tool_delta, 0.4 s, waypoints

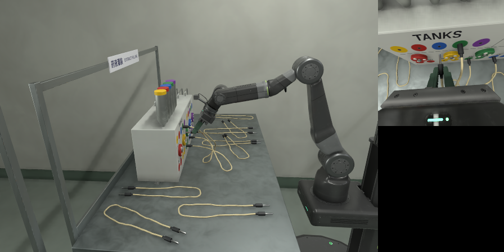R 8 478 1194, -57 82 8, 13 -1 99, 13. Base. Camera 686, -2 36 93, 100 5 0

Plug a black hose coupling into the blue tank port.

R513500502500500500487 B500500500
